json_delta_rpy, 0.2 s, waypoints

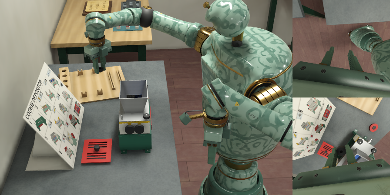R 516 -341 281, 0 1 -100, -86 -51 0, 26. L 312 348 327, -1 1 -100, -52 -85 0, 42. Base. Camera 733 1142 1125, -23 -80 -56, -96 29 -2

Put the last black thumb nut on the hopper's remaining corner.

{"right": {"position": {"x": -5.4, "y": 30.0, "z": -0.4}, "rotation": {"roll": 0.1, "pitch": -0.4, "yaw": 42.1}, "grip": 0.14}, "left": {"position": {"x": -0.5, "y": 0.1, "z": 0.2}, "rotation": {"roll": -0.1, "pitch": -0.1, "yaw": -0.4}}, "base": {"forward": 0.0, "left": -0.1, "turn_left": -0.1}}
